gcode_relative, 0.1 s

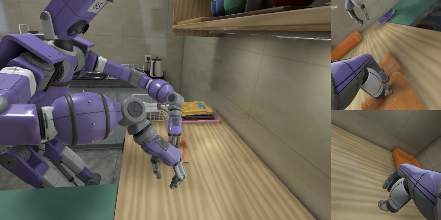R 491 -385 133, 0 0 -100, 94 -34 0, 31, tips 15 24 124, 21 70 125, 4 71 125, -12 70 122. L 537 -46 20, 0 0 -100, 4 100 0, 4, tips 15 -31 125, 22 -49 125, 5 -50 126, -13 -47 121. Base. Camera 451 -825 528, 6 92 -38, 100 -5 4

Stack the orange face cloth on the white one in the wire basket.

T1 G91 G1 X0.0 Y0.0 Z0.0 A0.0 B0.0 C0.0 S31.3
T2 G91 G1 X-0.2 Y0.0 Z1.9 A0.0 B0.0 C0.0 S0.1
